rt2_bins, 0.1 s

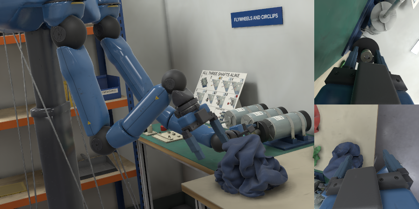R 506 -306 189, 43 -9 -90, -65 -72 -24, 94. L 645 223 79, 59 80 -10, -20 27 94, 50. Camera 595 -1547 562, -19 97 -18, 98 17 -11

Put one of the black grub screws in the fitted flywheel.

0 128 128 128 128 128 128 0 127 121 130 128 128 128 120
